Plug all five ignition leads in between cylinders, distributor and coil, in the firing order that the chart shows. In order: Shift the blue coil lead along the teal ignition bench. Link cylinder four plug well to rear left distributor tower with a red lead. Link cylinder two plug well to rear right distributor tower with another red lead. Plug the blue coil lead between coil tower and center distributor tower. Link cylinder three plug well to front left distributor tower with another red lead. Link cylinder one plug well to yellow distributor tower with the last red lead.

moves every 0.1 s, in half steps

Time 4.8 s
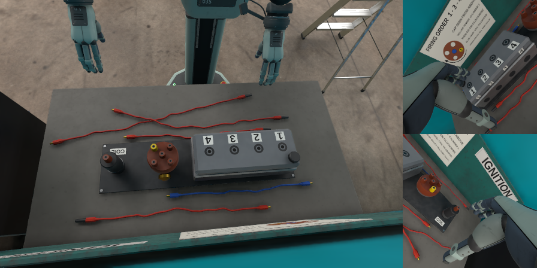C568 R440616352500600500507500400081t513490603i518589604m503590605r489590602e481553421 L551628356500600500494500600080t513510603i518411604m503411605r489410602e597557425

R500498502 L500498502
Rm500499500
Ri498500500m500484499r500491501
Ri496500500m500463488r500464495
Ri496500500m501453468r502446473
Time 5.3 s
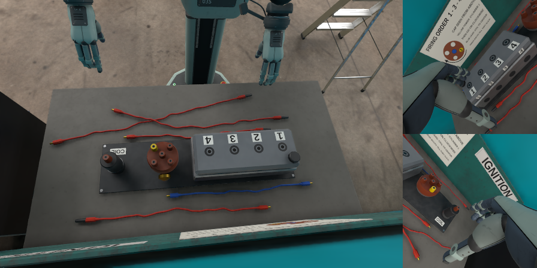C568 R440616352500600500507500400074t513490603i515589604m503562599r489566601e481553421 L551628356500600500494500600080t513510603i518411604m503411605r489410602e597557425

Ri497500500m502464463r502456456
Rm501484473r502480460
Rm501496488
Rm500499494
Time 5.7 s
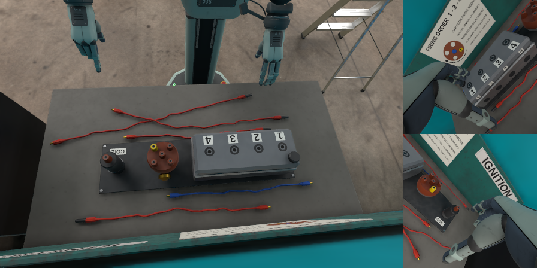C568 R440616352500600500507500400061t513490603i513589604m505537566r491534557e481553421 L551628356500600500494500600080t513510603i518411604m503411605r489410602e597557425

Rm500500496r500500498
Rm500500497r500500499 Lm500501500
Li498500500m500516499r500509501
Li496500500m500537488r500536496
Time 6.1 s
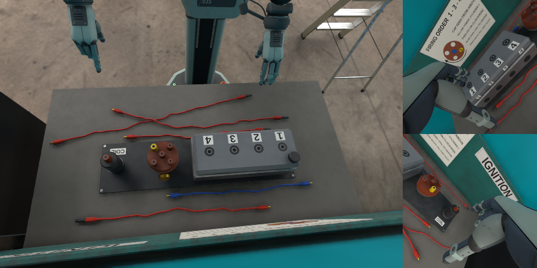C568 R440616352500600500507500400061t513489603i513589604m505537563r491534556e481553421 L551628356500600500494500600080t513510603i517411604m503420605r489416603e597557425

Li496500500m501547468r502554473
Li497500500m502536463r502544457
Lm501516473r502521462
Lm501504488
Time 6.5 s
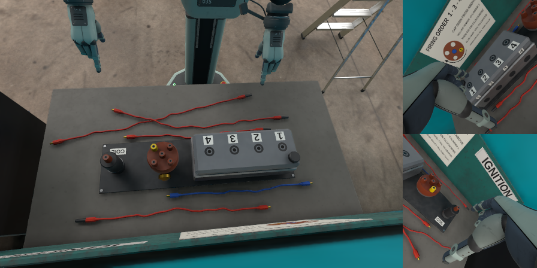C568 R440616352500600500507500400061t513489603i513589604m505537562r491534556e481553421 L551628356500600500494500600060t513510603i513411604m505463568r491467562e597557425

Lm500501494
Lm500500496r500500496
R500500502 Lm500500497r500499496
R502508498
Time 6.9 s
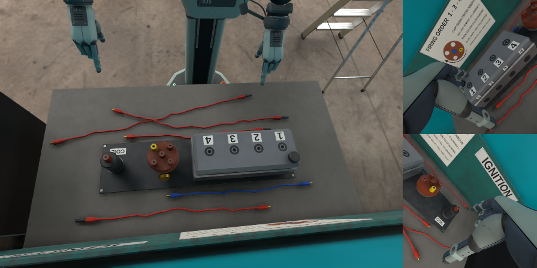C568 R440616352500600500507500400061t513489603i513589604m505537562r491534556e481553421 L551628356500600500494500600060t513511603i513411604m505463563r491466556e597557425

R502518491504498501500e492504490
R504530481507496505500e484504485 L500500502
R508542472509492504500e481506478
R513554464511492506500e477510470
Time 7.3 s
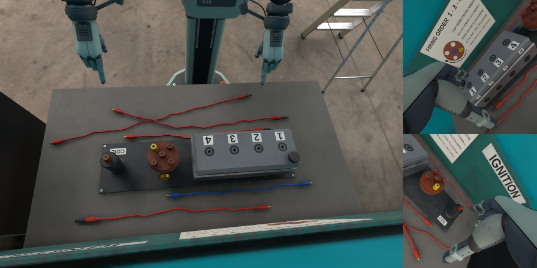C568 R441623347497600506510506401061t513489603i513589604m505537562r491534556e479554418 L551628356500600500494500600060t513511603i513411604m505463562r491466555e597557425

R518564461511490506500e474514467
R525568456511490506500e470516466
R535574454511488504500e467520462
R543574454509488504500e465524461
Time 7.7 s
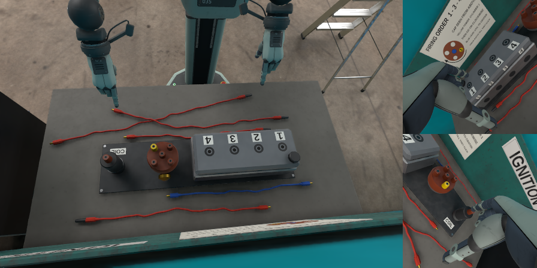C568 R447638337493599515518516403061t513489603i513589604m505537562r491534556e473557411 L551628356500600500494500600060t513511603i513411604m505463562r491466555e597557425

R551572454509488502500e463526461
R558566455506488501500e461528461
R564558457504490499500e461530461
R568550463503494497500e461532463
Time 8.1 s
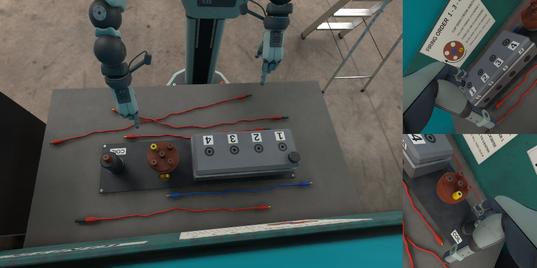C568 R459652328491598519525521406061t513489603i513589604m505537562r491534556e465563404 L551628356500600500494500600060t513511603i513411604m505463562r491466555e597557425

R567538469503496495500e462534467
R564526474503498493500e461536470
R558514477502500491500e463534473
R553504480502502491500e466534475
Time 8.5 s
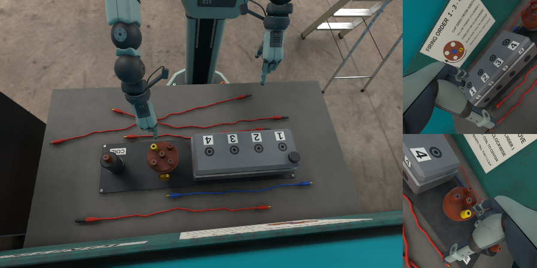C568 R472657322496598522528522406061t513489603i513589604m505537562r491534556e457569398 L551628356500600500494500600060t513511603i513411604m505463562r491466555e597557425

R546498486502504491500e469532478
R537492490502506489500e469530482
R527488494502506489500e474526485
R520488498504506491500e479524488
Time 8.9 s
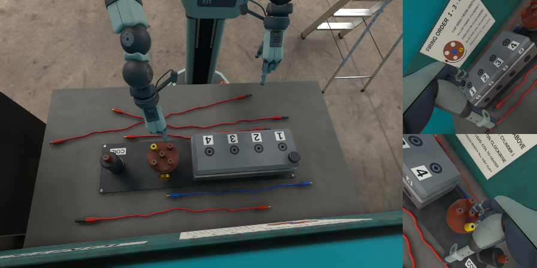C568 R479656320504597524526522406061t513489603i513589604m505537562r491534556e450574395 L551628356500600500494500600060t513511603i513411604m505463562r491466555e597557425

R514488499503506493500e483520489
R510490500503504493500e488516492
R506492501501502496500e494510493
Re499508496
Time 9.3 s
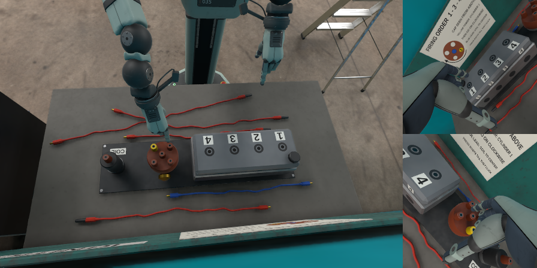C568 R481654319508596525524523406061t513489603i513589604m505537562r491534556e447577394 L551628356500600500494500600060t513511603i513411604m505463562r491466555e597557425

hold
hold
hold
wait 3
R503496505
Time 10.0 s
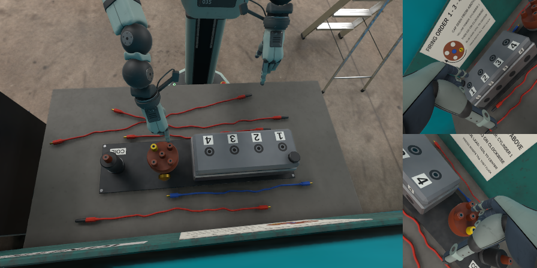C568 R481654319508596525524523406061t513489603i513589604m505537562r491534556e447577394 L551628356500600500494500600060t513511603i513411604m505463562r491466555e597557425

hold
hold
hold
hold
B505500500
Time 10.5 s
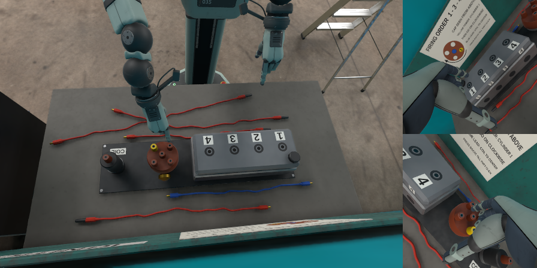C568 R482654320508596525524523406061t513489603i513589604m505537562r491534556e447577394 L551628356500600500494500600060t513511603i513411604m505463562r491466555e597557425

B514500501
B526500503
B536500504
R501504494 B544500504
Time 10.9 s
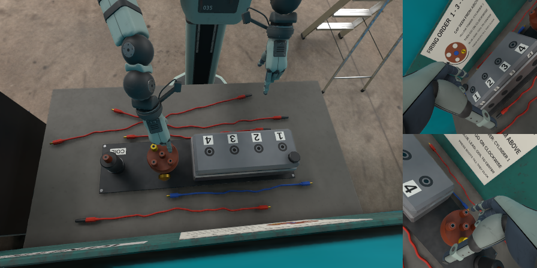C568 R484654308508597525525522406061t513489603i513589604m505537562r491534556e449578384 L553628345500600500493500600060t513511603i513411604m505463562r491466555e598557416

B548500505
B550500505
B547500505
B543500504
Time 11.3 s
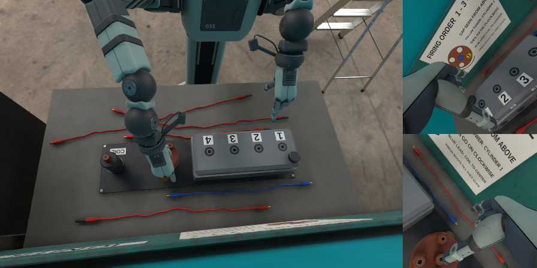C568 R487654287507596525526523406061t513489603i513589604m505537562r491534556e451577363 L556628325500600500492500600060t513511603i513411604m505463562r491466555e600557398

B536500504
B527500503
B516500501
hold
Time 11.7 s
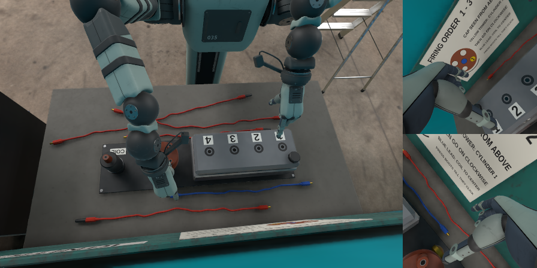C568 R489654276507596526527523406061t513489603i513589604m505537562r491534556e452577351 L558628315500600501491499600060t513511603i513411604m505463562r491466555e602557387

hold
hold
hold
hold
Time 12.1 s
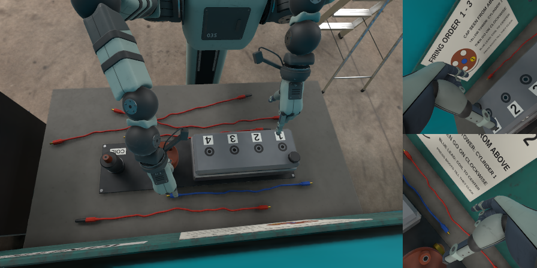C568 R489654278507597525527522406061t513489603i513589604m505537562r491534556e452577351 L557628317500600500491500600060t513511603i513411604m505463562r491466555e602557387

hold
hold
hold
hold
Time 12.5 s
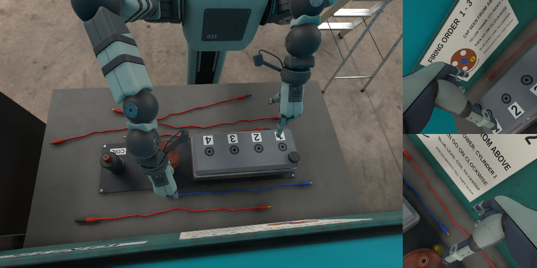C568 R489654277507596525527523406061t513489603i513589604m505537562r491534556e453577351 L557628316500600500491500600060t513511603i513411604m505463562r491466555e602557386

hold
R500500502t500501500i500499500 L512506497500500502500t500499500i500501500
R500504502t500504501i500496501 L526516488499500506500t500496501i500504501
R500506502t500507501i500493501 L551530481498500511500t500493501i500507501
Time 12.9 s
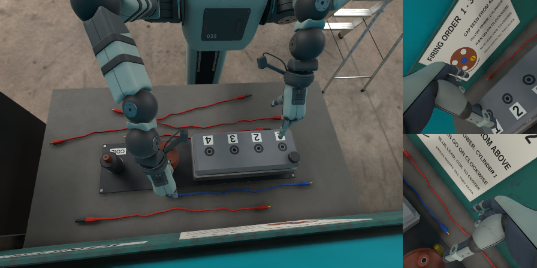C568 R489655277507596525527523406057t513492604i513586605m505537562r491534556e452577350 L560630314497600500491500600057t513508604i513414605m505463562r491466555e604559386

R502508502t500510501i500491501 L568540475499500515500t500490501i500509501
R503508503t500511500i500490500 L581548470499500516500t500489500i500510500
R501508504t500511500i500490500 L586550465498500519500t500489500i500510500
R499508504t500511500i500489500 L586552465498498519500t500489500i500511500
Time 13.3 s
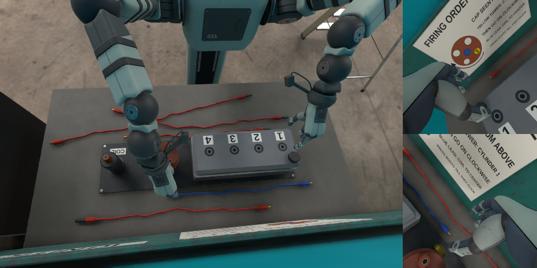C568 R489657278507596525527523406038t513505604i513573605m505537562r491534556e452578350 L577640307484599499491500600037t513495604i513427605m505463562r491466555e620568385

R499510504t500511500i500489500 L586552465498498519500t500489500i500511500
R499510504t500512500i500489500 L585552465498500517500t500488500i500511500
R498510502t500510500i500489500 L586552465498500519500t500490500
R498510502t500508500i500491500 L586552465498500519500t500493500
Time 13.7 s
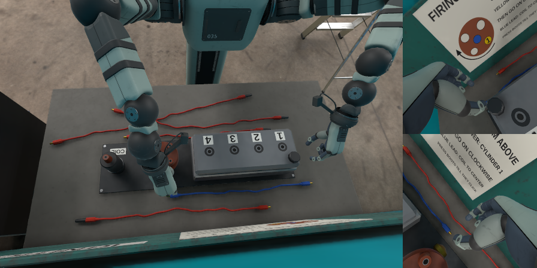C568 R489659278507596525527523406018t513518605i513560605m505537562r491534556e452579350 L595651299471596498491499600018t513482605i513438605m505463562r491466555e633582386

R498512502t500504500i500496500 L586554465498500519500t500499500i500504500
R498518502t500503500i500497500 L579556467498498517500i499500500
R498526500t500499500i499500500 L571560468497498515500t500492498i500509498m500500499r500500499
R499546496t501508498i501491498m500500499r500500499 L551570471496500511500t500499500i500501500m501500500r501500500
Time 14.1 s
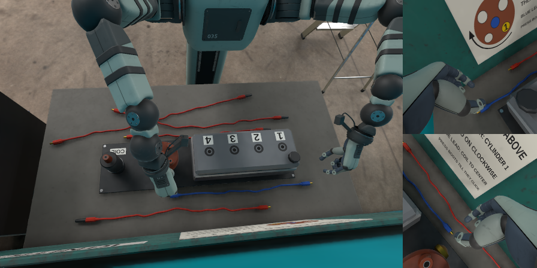C568 R489663277507596525527523406014t513521605i513557605m505537562r491534556e452581348 L611663291460592496490500600012t513478604i513443604m505463562r491466555e639593385

R498566490t500501500i500499500m501500500 L533580474497500507500t500494499i500506499m500500499
R499586486t500505499i500496499m501500500 L516592478t501485496i502514496m500500498r500500498e495558460
R498596482500502500500t501514496i502488496m500500498r500500498 L504598481t500502501i500498501m500500501r499500500
R499598484t499500500i499500500m499500500r500500501 L499596484
